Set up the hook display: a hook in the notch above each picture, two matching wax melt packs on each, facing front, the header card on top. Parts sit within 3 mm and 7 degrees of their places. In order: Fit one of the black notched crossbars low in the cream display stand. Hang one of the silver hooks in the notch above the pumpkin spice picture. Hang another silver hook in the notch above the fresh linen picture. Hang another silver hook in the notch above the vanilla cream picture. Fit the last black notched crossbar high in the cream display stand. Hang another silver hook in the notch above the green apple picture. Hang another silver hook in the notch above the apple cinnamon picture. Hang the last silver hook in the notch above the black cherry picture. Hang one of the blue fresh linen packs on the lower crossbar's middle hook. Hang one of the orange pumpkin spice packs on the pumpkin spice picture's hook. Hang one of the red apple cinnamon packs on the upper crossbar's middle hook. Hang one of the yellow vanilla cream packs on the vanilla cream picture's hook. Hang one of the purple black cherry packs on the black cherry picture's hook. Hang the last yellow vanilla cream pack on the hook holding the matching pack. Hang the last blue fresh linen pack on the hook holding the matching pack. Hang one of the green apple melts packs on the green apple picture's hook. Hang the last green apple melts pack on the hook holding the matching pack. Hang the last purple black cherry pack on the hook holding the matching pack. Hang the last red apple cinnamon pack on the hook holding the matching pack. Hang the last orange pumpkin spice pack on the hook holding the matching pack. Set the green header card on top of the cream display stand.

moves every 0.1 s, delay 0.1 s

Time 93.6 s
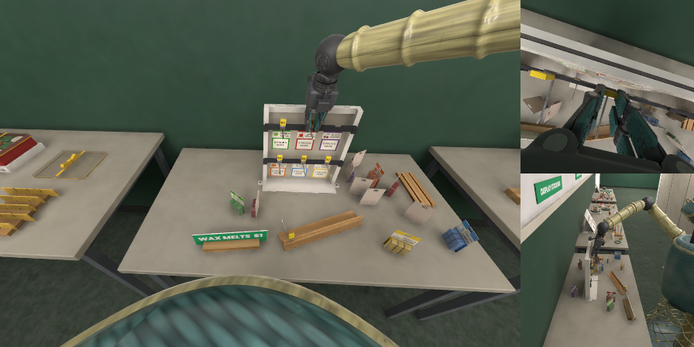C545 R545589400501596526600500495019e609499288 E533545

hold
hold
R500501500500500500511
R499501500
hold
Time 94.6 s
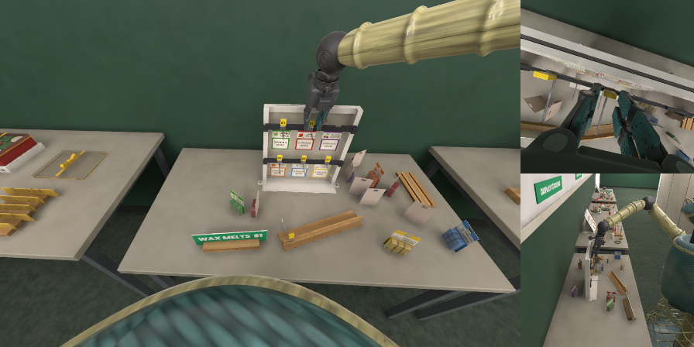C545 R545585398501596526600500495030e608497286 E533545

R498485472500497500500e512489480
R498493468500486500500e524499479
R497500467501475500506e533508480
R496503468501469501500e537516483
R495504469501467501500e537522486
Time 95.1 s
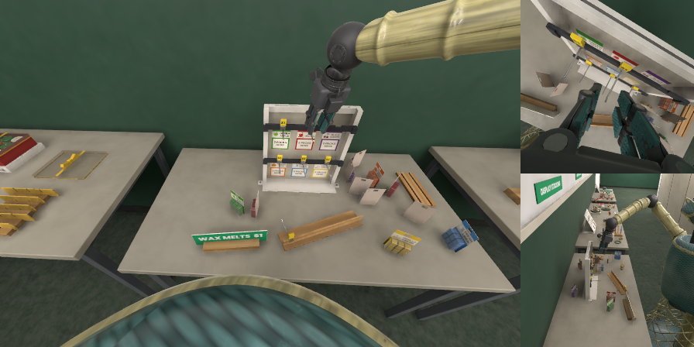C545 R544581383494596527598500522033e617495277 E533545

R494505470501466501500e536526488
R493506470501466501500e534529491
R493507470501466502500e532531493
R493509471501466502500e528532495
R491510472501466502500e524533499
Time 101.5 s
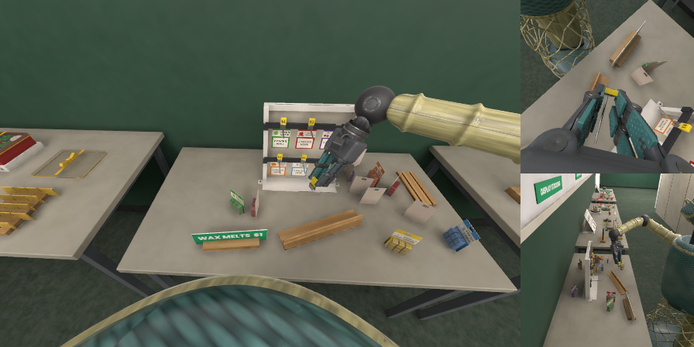C545 R547602351458590487471500596019e654543270 E533545

R519473516500532499500e506474475
R518474517500533499500e504473476
R517476517500532500500e501473479
R516478518500532500500e498471481
R516480519500532499500e494469485
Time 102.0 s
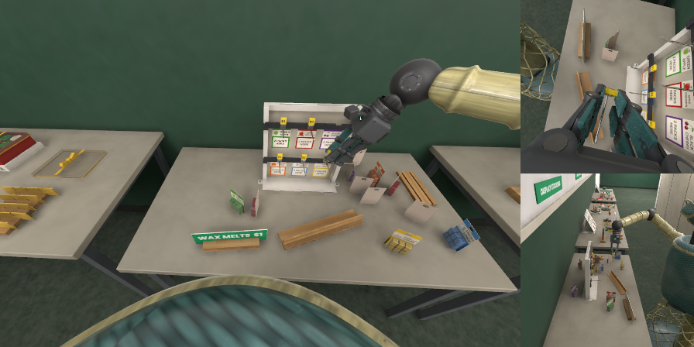C545 R556589360457590511526501597019e656532260 E533545

R515482520500532499500e490467488
R514483521500533499500e486466492
R512486522500533499500e483466496
R511490523500532499500e478465501
R510494525500532499500e473465506
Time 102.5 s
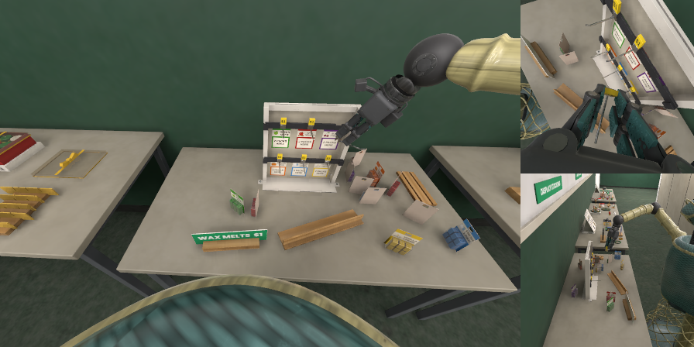C545 R565579372474590534581501558019e647510255 E533545

R508497526500533499500e469466511
R506501527500531499500e466470516
R504504527500528499500e465475521
R502507527500522499500e470484523
R501508526500514499500
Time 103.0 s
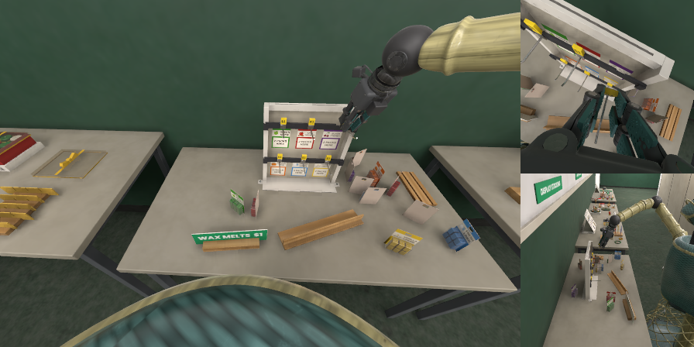C545 R569579387497591542600501505019e630497264 E533545

R501507521500507500500
R500504514
R500502507
hold
hold
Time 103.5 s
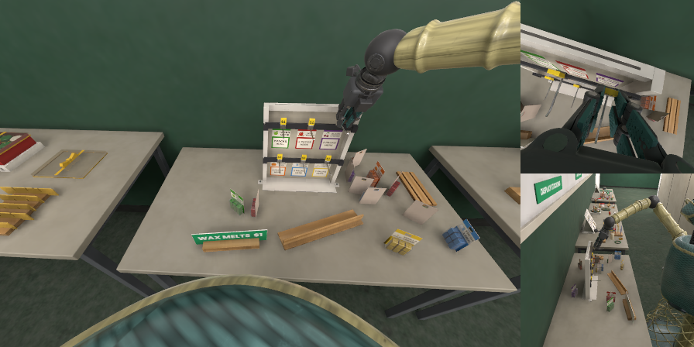C545 R570582395501591542600501495019e626497270 E533545

hold
R501503504
R502506507
R501506507
R500504505
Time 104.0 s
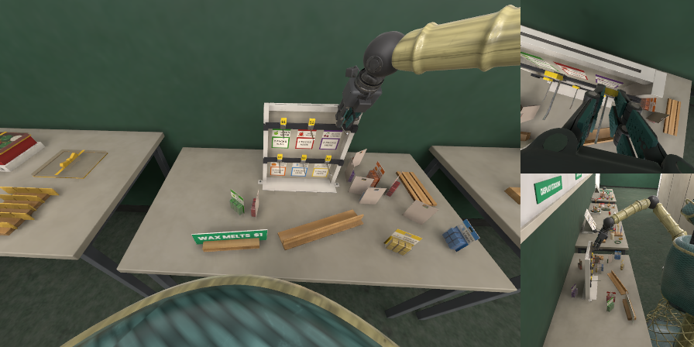C545 R570583397501591542600501496019e626498271 E533545

R500507502
R500512500e500505504
R497513499e499505505
R494511501e498504507
R496507501e499503505
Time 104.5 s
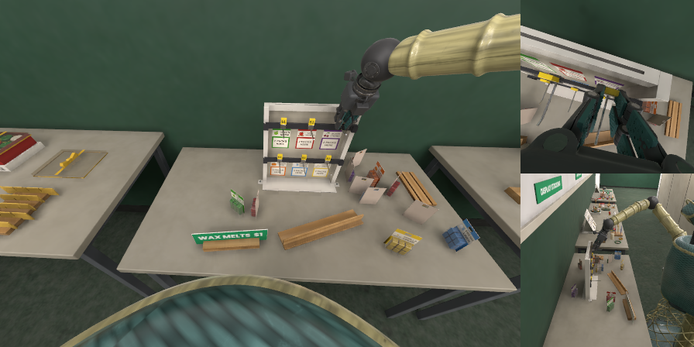C545 R570586398502590543600501495020e626499273 E533545

R500507499499500500500e501503502
R502508499e502504502
R502510499498500500500e502505503
hold
R502510500
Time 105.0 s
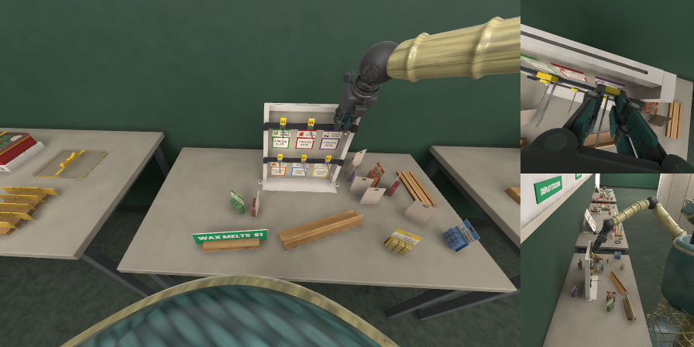C545 R570586398502590544600500495019e626499273 E533545

hold
hold
R502505500
R501496500
R500489499
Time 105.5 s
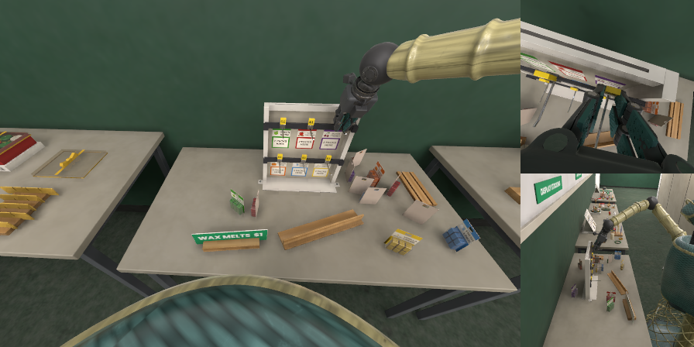C545 R570587398502590543600500495020e626499273 E533545

R498485497
R499488495
R500493494
R500497496
R499499498
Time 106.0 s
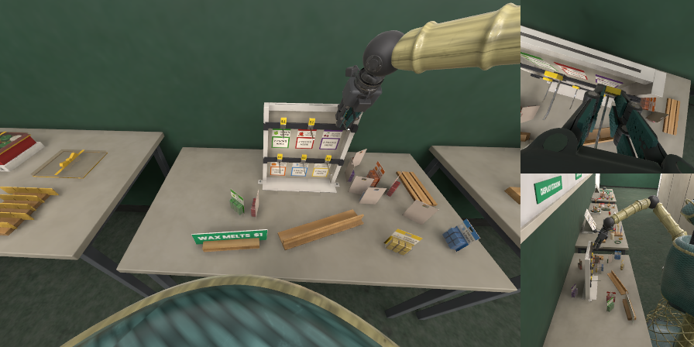C545 R570582396502591542600500495020e626497270 E533545

hold
hold
R501503504498498500500
R503505508496495500500
R503505508
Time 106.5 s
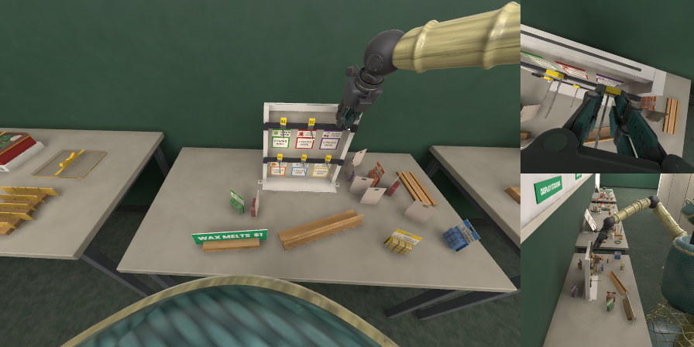C545 R570582397501591540600500498020e626499272 E533545

R501504505e502507505
R499506502e501505504
R498512500e500504504
R496511500
R495504500
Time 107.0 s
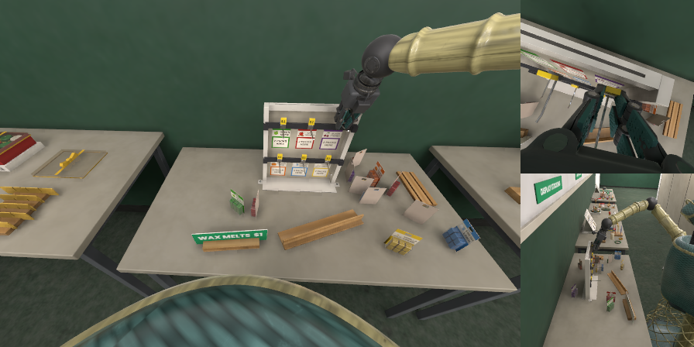C545 R570587398500592539600500500020e626501274 E533545

R498502499
R501503499
R502504499
R502506499
hold
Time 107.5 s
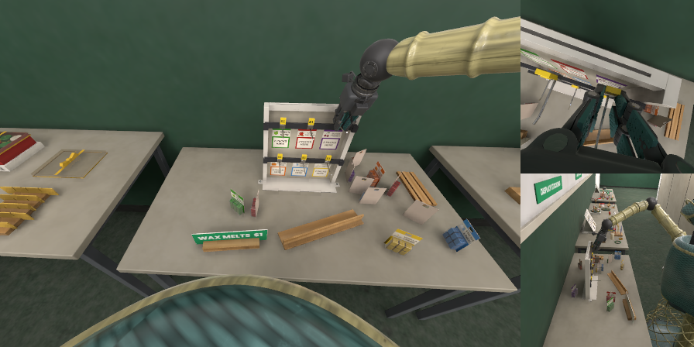C545 R570587398500592540600500500020e627501274 E533545

R503506499
hold
hold
R501501499
R501495499
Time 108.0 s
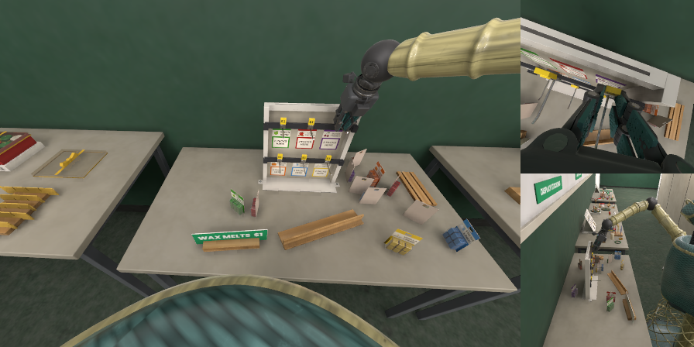C545 R570587398500591540600500500020e627501274 E533545

R500489498
R499486497e501497496
R499489495
R499494494
R499497496
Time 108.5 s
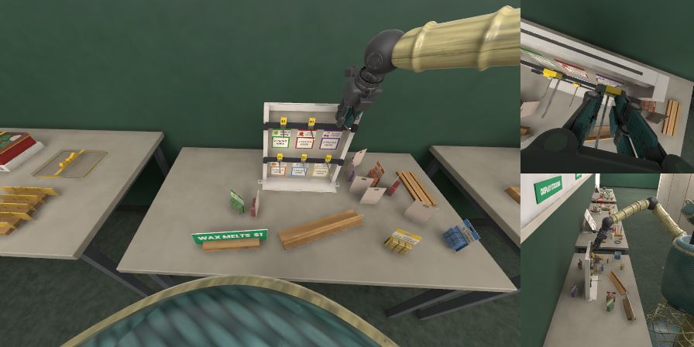C545 R571583397500592539600500499020e627500272 E533545

hold
hold
hold
R501503503
R501505507
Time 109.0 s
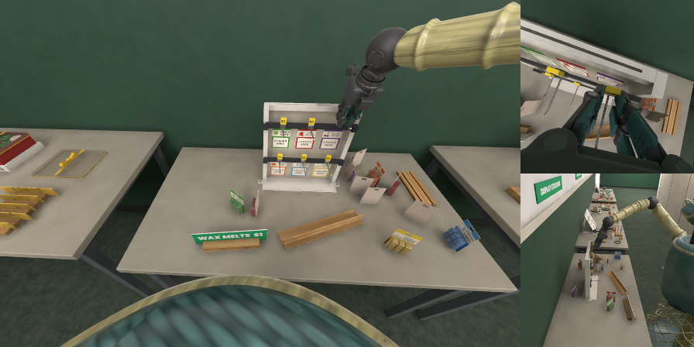C545 R570582396500592539600500500020e627499272 E533545

R501505508
R500504505
R500507502
R499511500
R497510500
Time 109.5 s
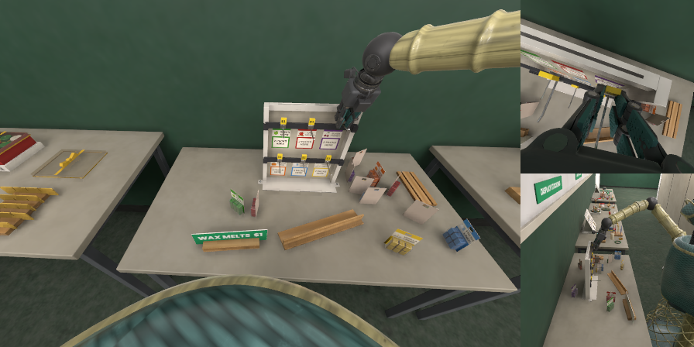C545 R571586399500592539600500500020e626501274 E533545

R495504500e499502504
R497502499e501503502
R502503499
R503505499
R502506499
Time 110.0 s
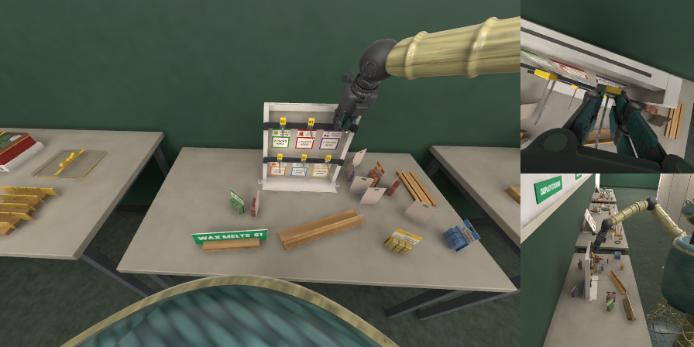C545 R570587398500592540600500500020e627501274 E533545

R502507500
hold
hold
R502501499
R502496498
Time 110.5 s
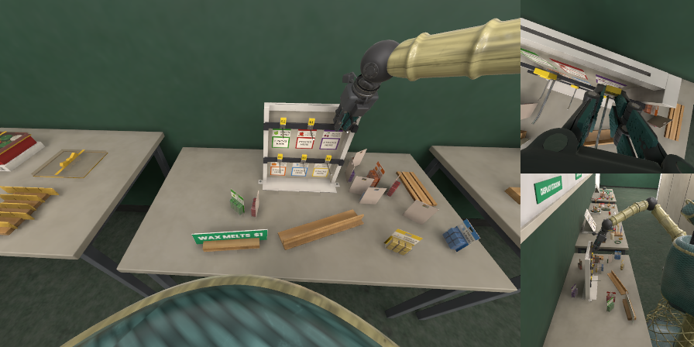C545 R570587398500591540600500500020e627501274 E533545

R500490498
R499486497
R499488495e501496495
R499493494e503498495
R500497496
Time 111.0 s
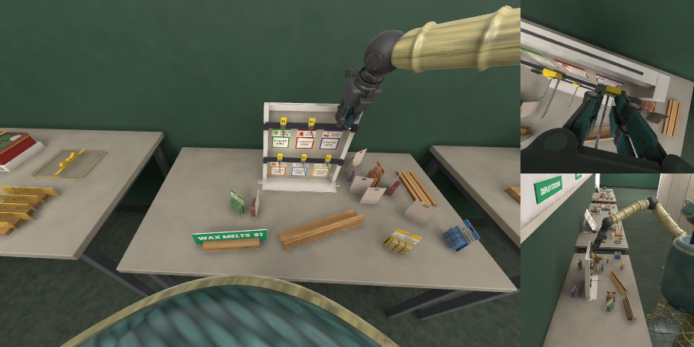C545 R571583397500592539600500499020e627499272 E533545

hold
hold
hold
R494506500504502500500
R490511501507504500500
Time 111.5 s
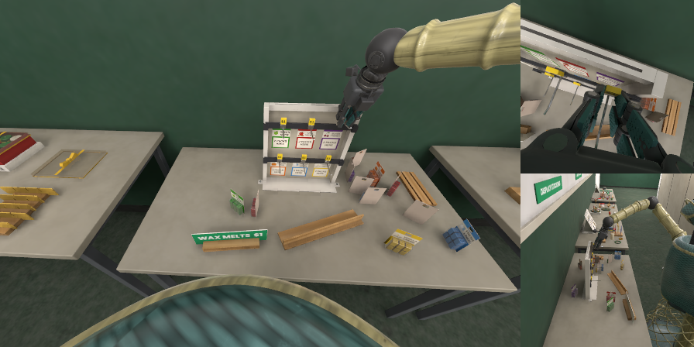C545 R570582396500592539600500500020e627499271 E533545

R490510502507503499500
R493507504505502500500
R497504505
R500502505501500500500
R500501504
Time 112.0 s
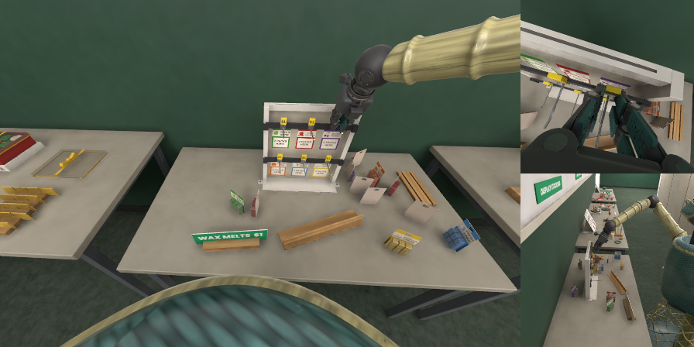C545 R566587398502588548600500495020e623496272 E533545

hold
R500503501e502503502
R500505500e502503502
Re500502501
R499501501
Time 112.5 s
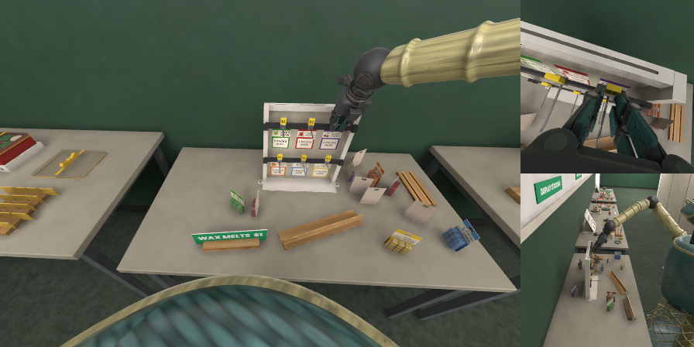C545 R567588398502588548600500495020e624497273 E533545

R499500501
hold
hold
R500502500503500500500
R500504500505500499500
R500505500504500499500
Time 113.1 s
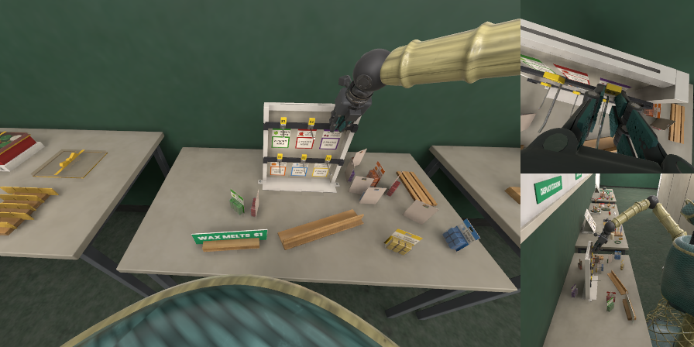C545 R567589398502586551600500495020e623496272 E533545

R499504500502500500510
R500503500501500500509
R500502500
hold
R499501501499499500500
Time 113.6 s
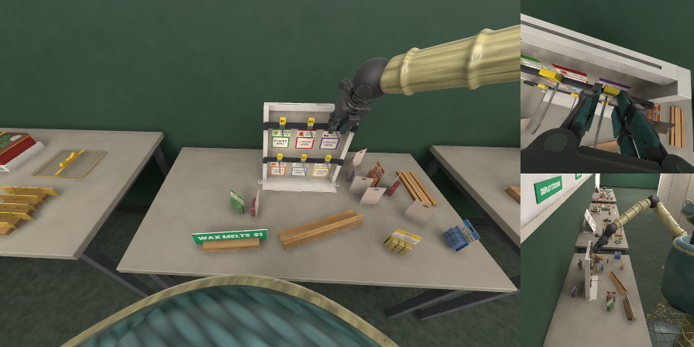C545 R567590398503584554600500495028e623495272 E533545

R500498500497500500500
R500494500496500500500
R499492500496500500500
R499494499497500500500
R500497499
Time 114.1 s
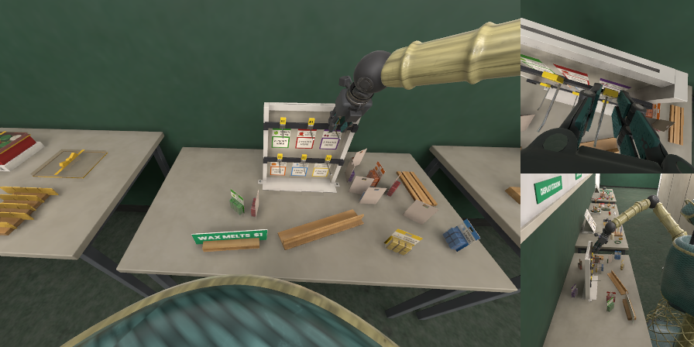C545 R566587397502587549600500495029e623496272 E533545

hold
R500499500
R499499500
R499500500500500500483
hold
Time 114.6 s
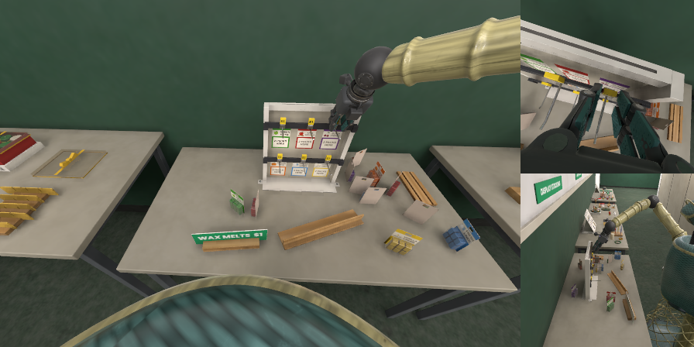C545 R566587397502587549600500495029e623495272 E533545

hold
hold
R500500500499500500500
R502499501498500501500
R504499501497500501500
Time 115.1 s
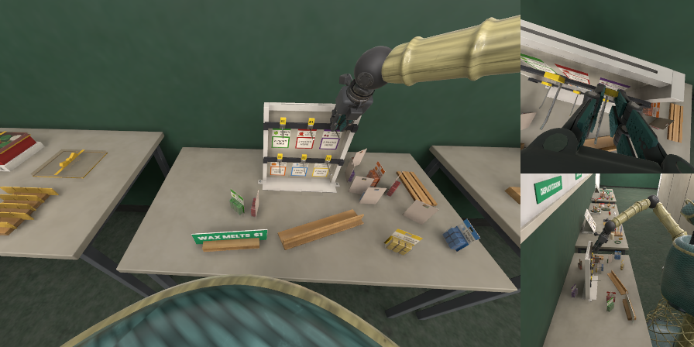C545 R567587397502588548600500495019e623496272 E533545

R506499500
R506500500e505503499
R505501500e505503499
R505502500e503502500
R503503500e501502500
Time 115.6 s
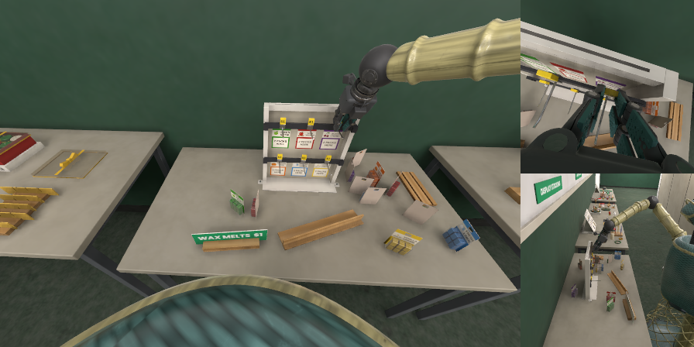C545 R570587398502589546600501495019e626498272 E533545

R500504500e499501502
R499503500e499501502
R499502500e499501502
R499502500e499501501
Re500501501
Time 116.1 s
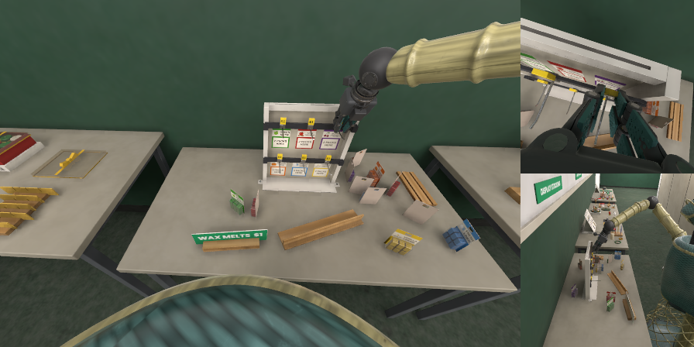C545 R570588398502589546600500495019e625498272 E533545

hold
hold
hold
R499502500499500500511
hold
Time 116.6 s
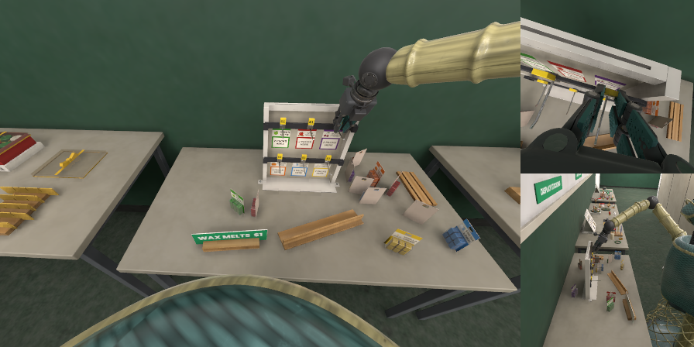C545 R570588398502589546600500495019e625498272 E533545

R500501500
hold
R500496498
R499489494
R499482487
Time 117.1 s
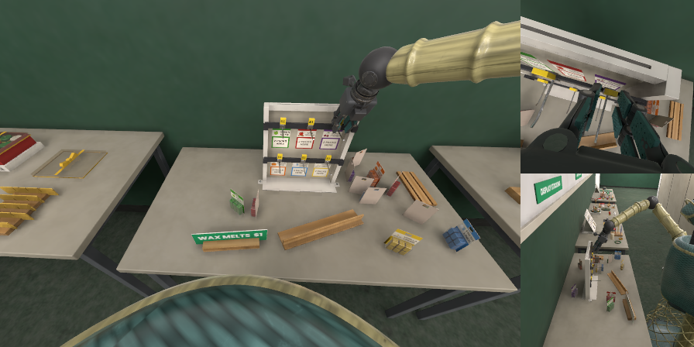C545 R570587396502589546600500495030e626497271 E533545

R499482477e506489479
R500487470500502500500e507488476
R505496469500506500500e505487476
R511504470500510500540
R518509469499514500540
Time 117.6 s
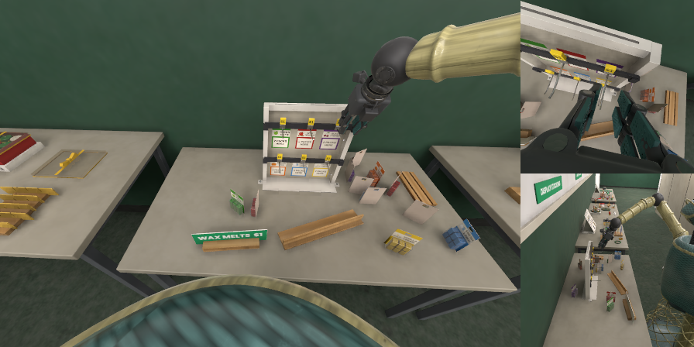C545 R572582381506589546599501487033e628490258 E533545

R523511468499517500540e500486478
R527513470500518500534e502490480
R531514473500518500500
R533516474499518501500
R534517476499518500500e504497486
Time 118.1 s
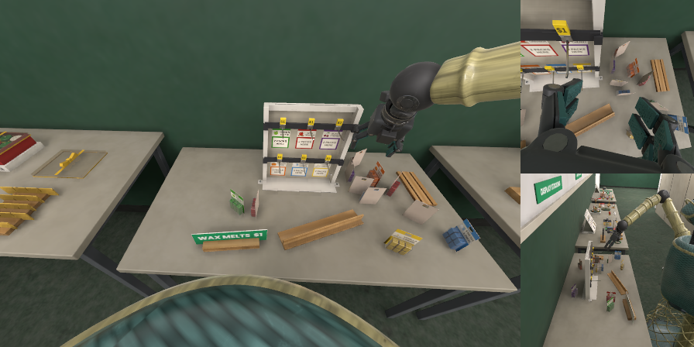C545 R586589366518589542591501458087e628485249 E533545

R537519478499518500500e505500489
R540520480499518500500e505500491
R541521482500518500500e506502494
R541522483500518500500e507504496
R542523483500517500500e508506497
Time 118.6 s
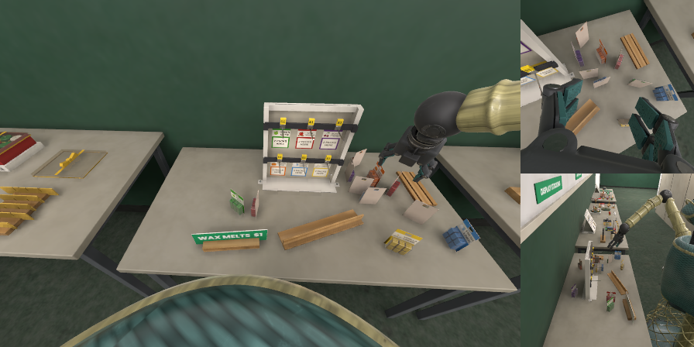C545 R610601354531589533568502427087e632485242 E533545

R543523484500518499500e509508499
R543524484499518499500e508509501
R541524485499518499500e508509502
R540524486500518500500e509510504
R539524486500518500500e509511505
